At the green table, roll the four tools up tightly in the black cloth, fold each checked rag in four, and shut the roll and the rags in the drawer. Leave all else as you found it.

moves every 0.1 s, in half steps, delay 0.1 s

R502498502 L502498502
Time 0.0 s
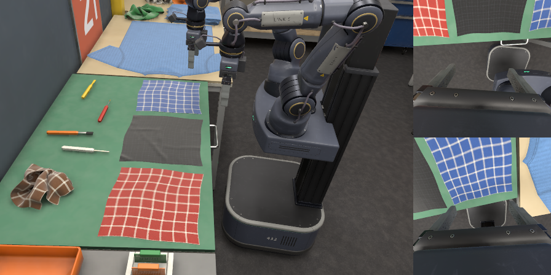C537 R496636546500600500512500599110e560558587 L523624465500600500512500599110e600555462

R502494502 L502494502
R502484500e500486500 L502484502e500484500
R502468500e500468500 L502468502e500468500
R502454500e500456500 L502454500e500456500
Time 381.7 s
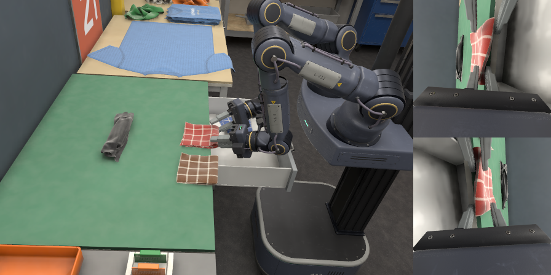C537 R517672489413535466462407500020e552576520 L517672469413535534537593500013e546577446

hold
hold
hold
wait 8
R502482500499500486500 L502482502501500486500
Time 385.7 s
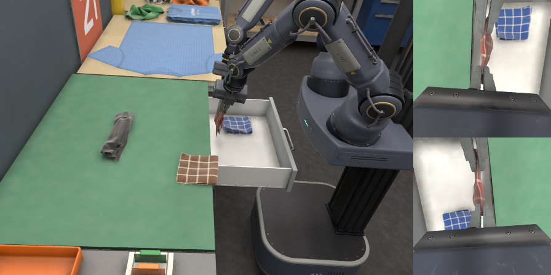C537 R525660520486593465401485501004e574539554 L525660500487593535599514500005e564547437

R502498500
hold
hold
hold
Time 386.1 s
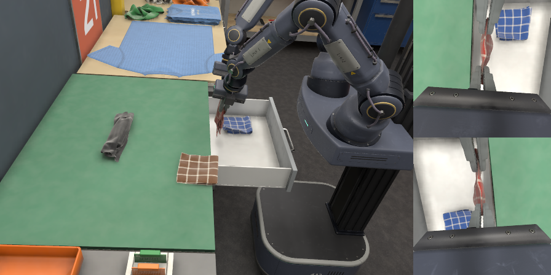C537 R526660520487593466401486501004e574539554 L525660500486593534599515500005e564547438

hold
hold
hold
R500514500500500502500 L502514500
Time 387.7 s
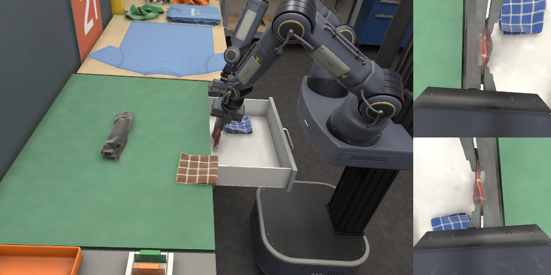C537 R526680520483592466402482501004e560555561 L526680500484592534598517500005e555558447

R524526500 L526526498
R528518500 L530520499
R534516501500500502500 L532516499500500502500
R534512499 L534512499
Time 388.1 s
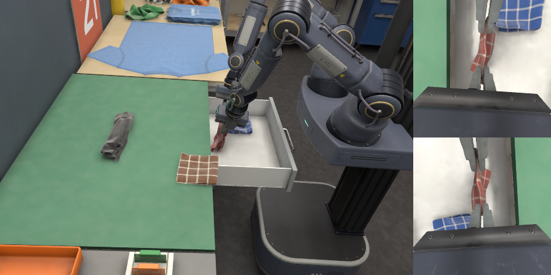C537 R530685520483592466402482501004e559559565 L531685500484592535598518500005e555559452

R534514499500500502500 L534514499500500502500
R532516499500500502500 L534516499498500502500
R532518501500500504500 L534518499498500504500
R532518501 L532518499500500504500
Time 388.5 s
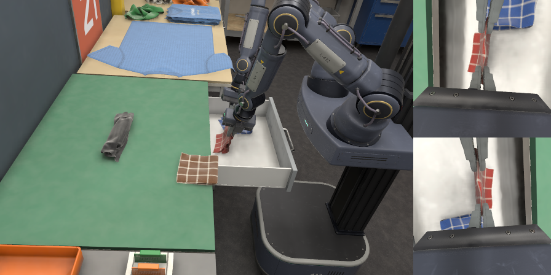C537 R537688520481592466402480501004e558563571 L537688500482592534598519499005e556559461

R532518499500500502500e495534531 L532520499
R530520499500500502500e495538531 L530520499500500502500
R530522499500500504500 L530520499500500504500
R530522499 L530520499
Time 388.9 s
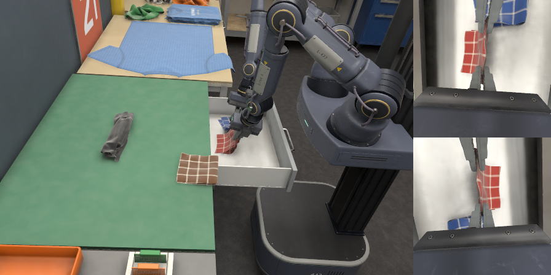C537 R543693520479592466402478501004e557570577 L543693500480592534598522500005e557562469

R530520499500500502500 L530522497500500502500
R528522500500500502500 L530522499
R530522499 L530522499500500502500
R530520499 L530520499
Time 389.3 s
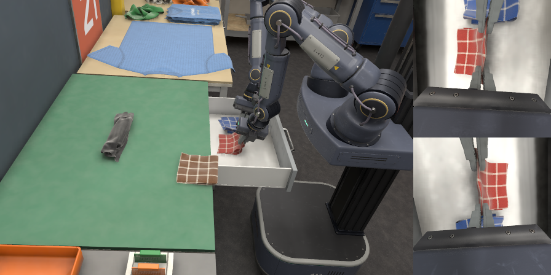C537 R549697520477591466403476501004e555578581 L549697500478591535597523500005e557566476

R532518499500500502500 L532520499
R534518499 L534518499
R532514499 L532514499
R522508498 L522508498
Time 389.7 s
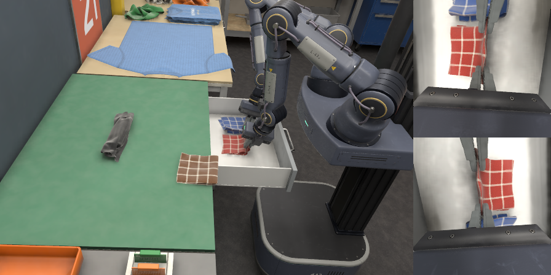C537 R555701520476591466403475501004e555586584 L555701500478591535597524500005e558571482

hold
L502500498500500500500
hold
hold
hold
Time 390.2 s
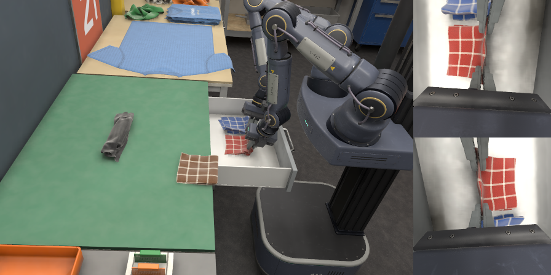C537 R557702520477591466403475501004e555586584 L557702499477591534597524500005e558571483

hold
R500500498
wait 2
R500498500
hold
R502500500500500500515 L502500500500500500514
R502500500500500500514 L502500500500500500513
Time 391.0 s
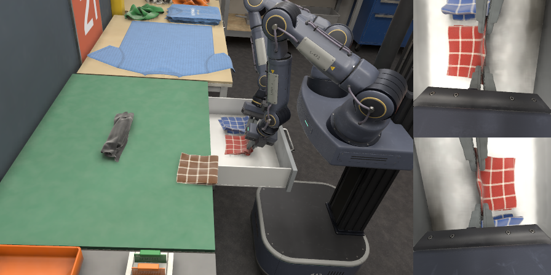C537 R557702520477591466403475501004e555586584 L557702500477591534597524500005e558571483

hold
hold
hold
hold
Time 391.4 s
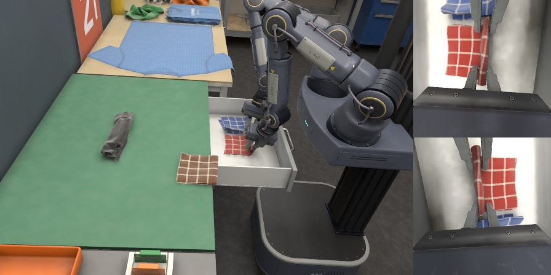C537 R557702520477591466403475501018e555586584 L557702500478591534597524500018e558571483

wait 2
R510492499501500492500 L510492499499500492500
R524480498500500480500 L524480498500500478500
R528466496500500474500 L530464495500500474500
R524456496500500480500 L523452492500500482500
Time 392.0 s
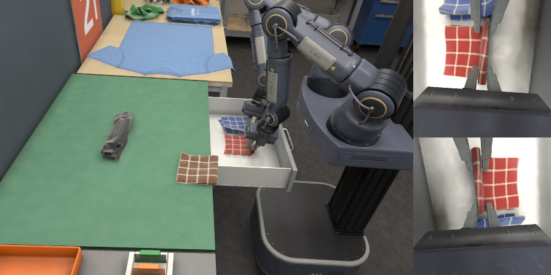C537 R560700520485593466401484501018e555578580 L560700499486593534599515500018e557567475

R514446497499500488500 L513442493499500490500
R508442495 L503440490500500496500
R495440490500498500500 L491438485498500502500
R487442485501498506500 L482442475497500508500
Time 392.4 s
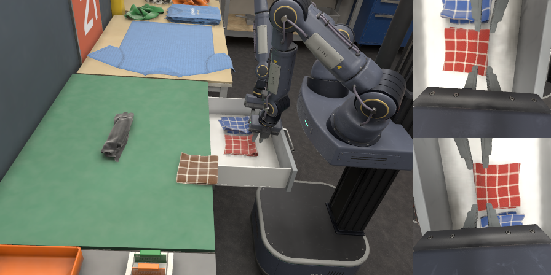C537 R562689519492593465400491501018e559563574 L562688498492594534600509500018e561555465

R476444480499500510500 L473446470495500512500
R470448474497500514500e526460494 L469450466495498514500
R465452471497500516500 L467452463495498514500
R463450469495498516500 L463452461493498517500
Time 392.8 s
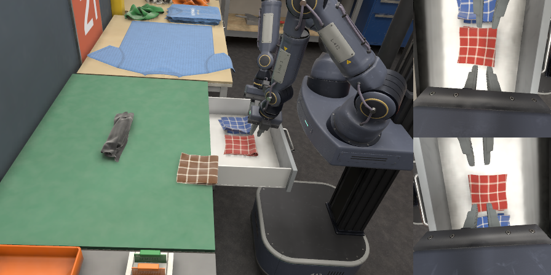C537 R556678515485592465401484500018e565553571 L556677492484594531599517500018e569544460

R463450467495498516500 L463452461493500517500
R463452469497500516500 L465452461493498517500
R461454467497500516500 L462454459493498517500
R461456465498500518500 L462458457494498519500
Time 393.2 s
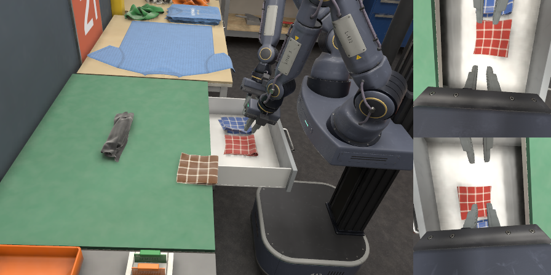C537 R549668509475589463404473500018e569546567 L548667483473592526596528500018e577536457

R463460463496498520500 L462464455494498521500
R460464457494498525500 L460466449492496525500
R458470455494498527500 L459472447492496527500
R458472451494496529500 L459474443490496529500
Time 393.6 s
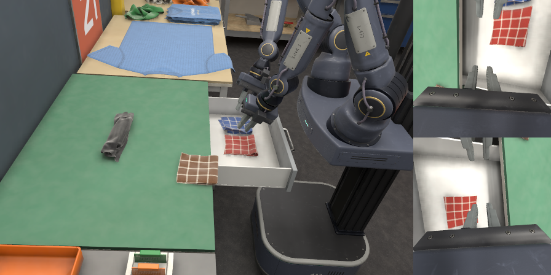C537 R540660501462583460409458500018e569546565 L540660474458588521590543500018e583532458

R460474449494496529500e472528496 L461476443490494527500
R457474447493498531500 L459476441490494529500
R467480461494498525500 L468480455494496523500
R484488479 L486490475
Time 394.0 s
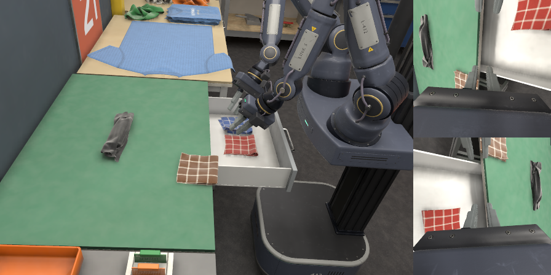C537 R531655490447572455419441500018e564551564 L531656462441580515581559500018e583533463

hold
hold
hold
hold
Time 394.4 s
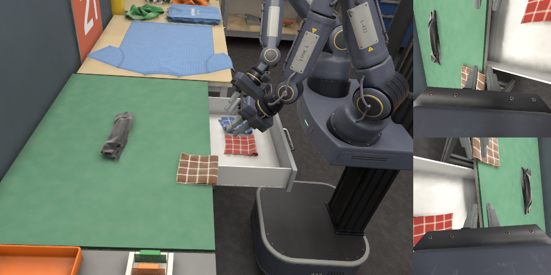C537 R530655489445570455421439500018e564551563 L530655460439578514579561500018e583533463

B500501500
B500509500
B500522501
B499538501
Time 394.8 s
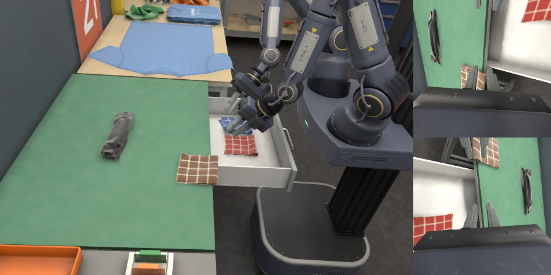C537 R530655486445570454421439500018e563551560 L530655457439578514579561499018e583533459

B499551502
B499557502
R502500500 B499559502
B499556501
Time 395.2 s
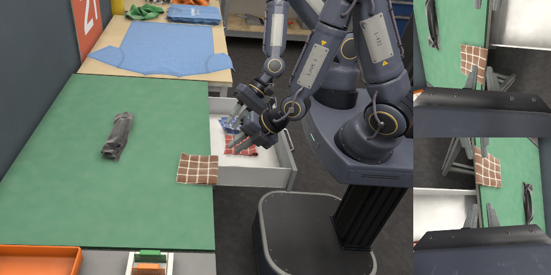C537 R530655463446570454421439500018e563551537 L530655434439578514579561500018e583533437

B499547501
B499533501
B499517501
hold
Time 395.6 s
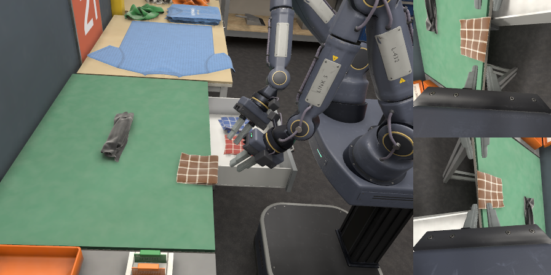C537 R530655447446571455421439499018e563552522 L531655419439578514579561500018e583533422

hold
hold
hold
hold
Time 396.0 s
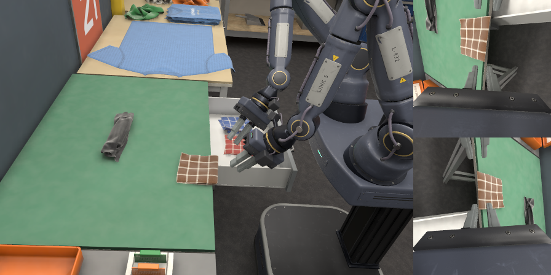C537 R531655448446570454421439499018e563552522 L531655419439578514579561500018e583533422

hold
hold
R492512499499500514532 L490510505499500514532
R482522498499500530500 L481522510498498528500
R478532498499500536500 L477532512497498536500
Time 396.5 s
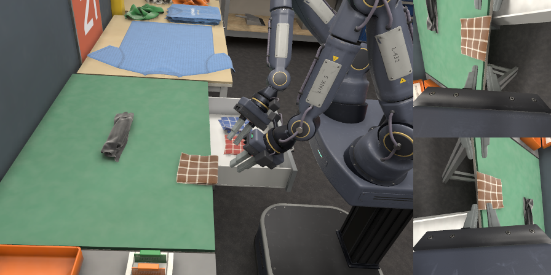C537 R529656447442567454425434499018e559558522 L530656420435575513575566500018e579539429

R480530496497500538500 L479530510497498538500
R485534493497500538500e449600484 L485534507497498538500
R492542495499500538500e454612476 L489540507499498538500
R495546492501500536500e461610469 L495546508499500538500
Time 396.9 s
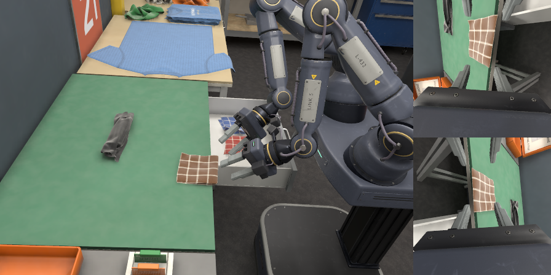C537 R525663447426548453445416500050e549577519 L525663422417555511556583500050e566562446

R499546492501500534500e471604462 L499544506499500536500
R502530496500500524500 L502530504500500524500
R502510498499500510500
hold
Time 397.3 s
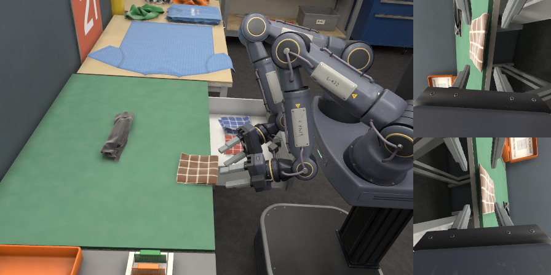C537 R525671446418533453463407500050e545591514 L525671423408538511538592500050e561582452

R502498500
R500500500 L498498500
R494500499 L492498503
R486500497 L484500503500502502500
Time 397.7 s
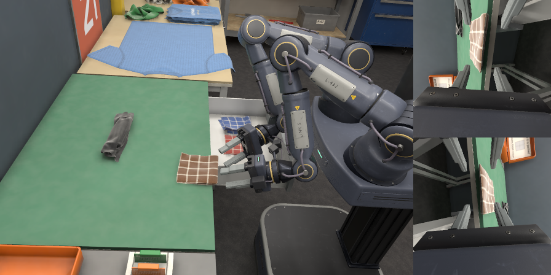C537 R525671446418533453463407500050e545591514 L524671423408538511538593500050e561581452

R482500498 L480500504
R482500496 L480500502
R482498496500502500500 L480498504
R484500495 L480500504
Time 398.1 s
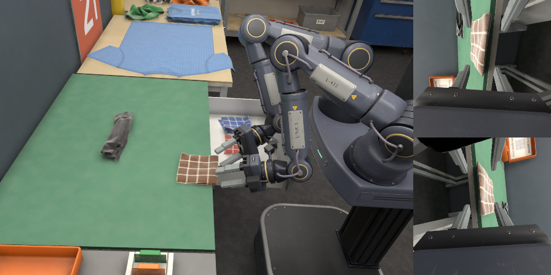C537 R521671445418533453462407500050e545590514 L520671424408537511537593500050e561580451

R484500495 L480500504
R484500495 L482500503
R490498497 L488498501
hold
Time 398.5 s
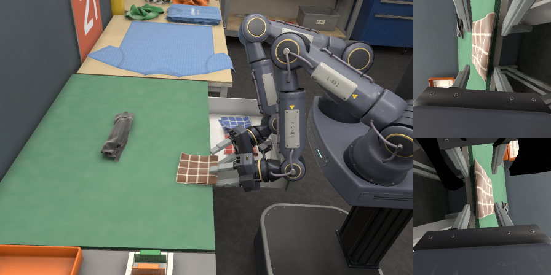C537 R517672444418533454462407501050e545590513 L516671425408537511537593500050e561579450

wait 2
R502500500500500500460 L502500500500500500460
R502500500500500500460 L502500500500500500460
R500498500500500500460 L502500500500500500460
R500498500 L502498500
L502498500500500500460
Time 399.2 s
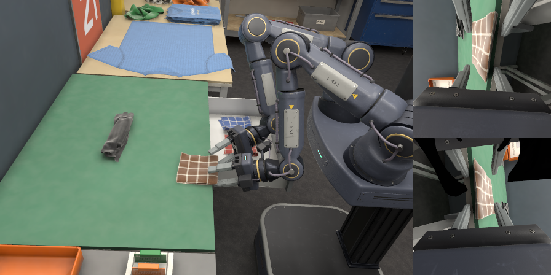C537 R517672444418533454462407501050e545589514 L516672425408537511537593500039e561579450

L502498500500500500468
hold
hold
R502498500500500500462
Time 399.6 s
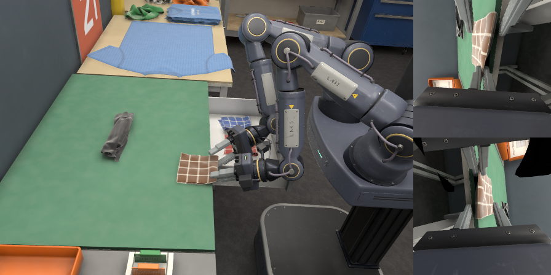C537 R516672444418533454462407501031e545590514 L516671425408537511538593500005e561579450

hold
hold
hold
hold
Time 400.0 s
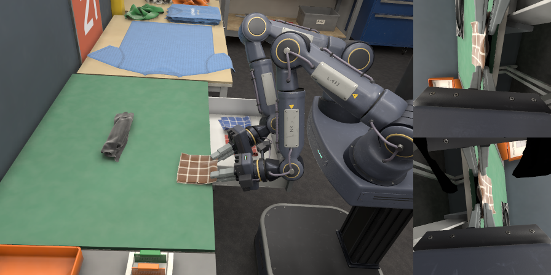C537 R517672444418533454462407501006e545589514 L516671425408537511538593500005e561579450

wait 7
R504482500501500486500 L502482500499500486500
R506466499502500472500e518426529 L506464499500500472500
R508452499501498464500e531404532 L510452499501500464500
R508456499499498464500e536406527 L512458499501500464500
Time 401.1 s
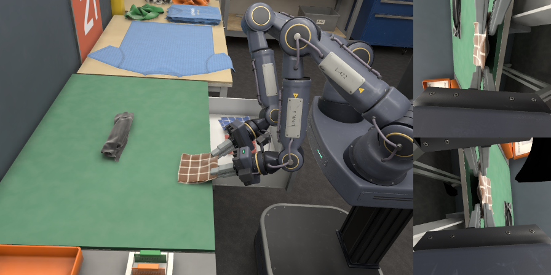C537 R517666444424546454448415500006e548577518 L517666425415551512552586500005e566563446

R506454499499500464500e544404516 L508458501499498464500
R506454501501500464500e549406514 L508456503499500462500
R504452504501500464500 L506452503499500464500
R502452506501500464500 L504452504499500464500
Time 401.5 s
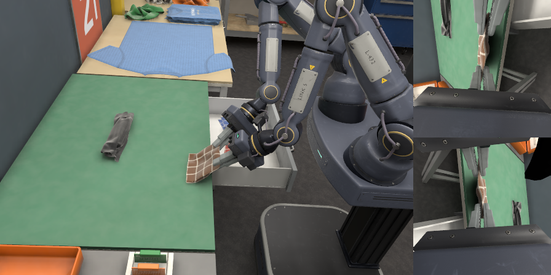C537 R518657445438564454428430500006e558558520 L518657425430571511571570500005e578541433

R503450508501500464500 L503450508499500464500
R505452508499498464500 L503452508499500464500
R505454510499498466500 L503454508499500466500
R503456512499500466500 L503456510499500466500
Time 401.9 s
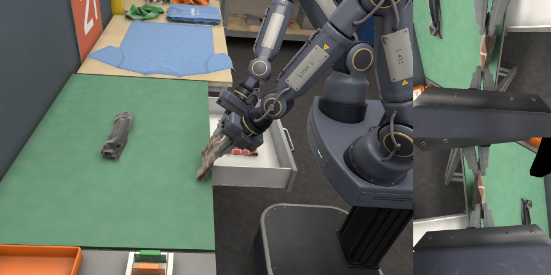C537 R518647447456577453413450500006e572541514 L518647427450586511586550499004e587530412

R506462520500500472500 L507464517500500472500
R508472529500500478500 L510472529500500476500
R514488543501500484500 L516486543500500482500
R516496549501500486500 L516496549501500486500
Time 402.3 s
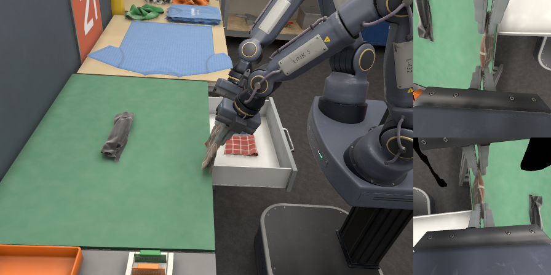C537 R520641452469583453406465500006e581533507 L519641432465593510594535499004e588529404

R516502553501500488500e509494515 L516502553501500488500
R516502553501500488500e507494515 L514502553501500488500
R517504555501500488500e506496520 L517502555499500490500
R517504555501500488500e504498520 L517504555499500490500
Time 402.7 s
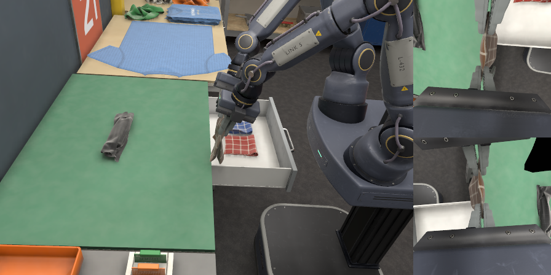C537 R523642463476585453404473500006e583532511 L522642443473596510596527499004e586530410

R514508551499500490500e500502520 L514506553501500490500
R512512551499500490500 L514510551501500488500
R510518549501500492500 L512518547501500490500
R508524544501498492500 L508524546499500494500
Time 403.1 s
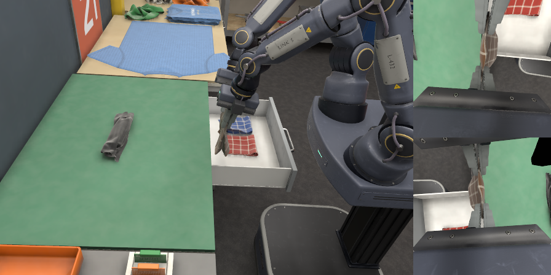C537 R525644474482586453402480501006e583532515 L525644454480597511598520499004e583532416

R507530542 L508530544499500494500
R508532544499500494500 L508532544499500494500
R507532542499502494500 L507532542501500494500
R507532540501500492500 L505530540501500494500
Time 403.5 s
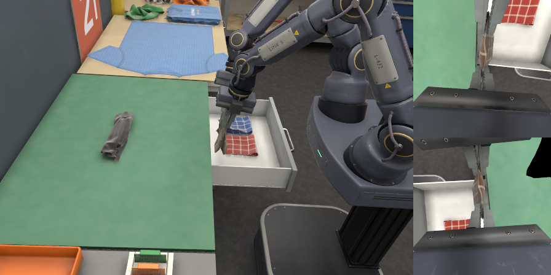C537 R526651482486587453401484501006e579536520 L526651463484598510599516499004e578537423

R504520524 L504520524
hold
R502498500 L502498500
hold
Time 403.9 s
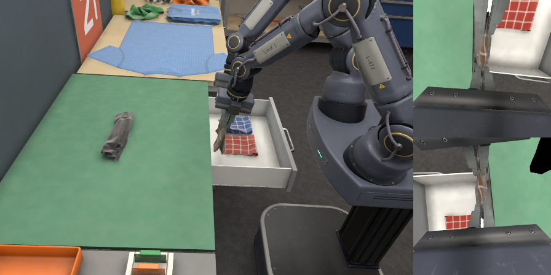C537 R527654486488588453401486500006e577537521 L526654466486598511599514499004e576539425

hold
hold
hold
L502498498
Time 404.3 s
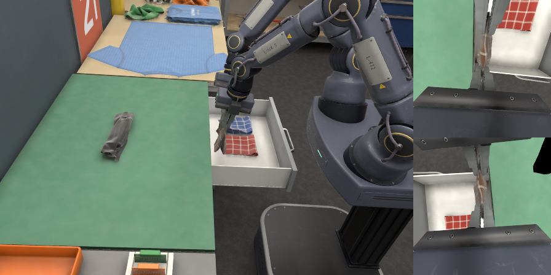C537 R526654486488588453401486500006e577537521 L526654466486598511599514499004e576539425

hold
hold
hold
hold
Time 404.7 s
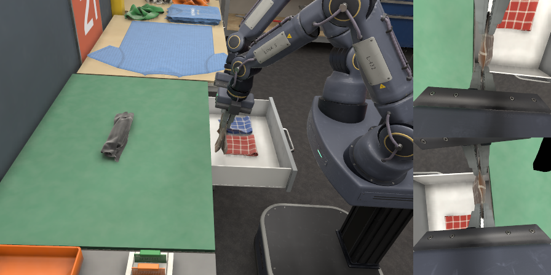C537 R526654486488588453401486500006e577537521 L526654466486598511599514499004e576539425

hold
hold
R500514498 L500514498
R496528496498500502500 L498528496500500502500
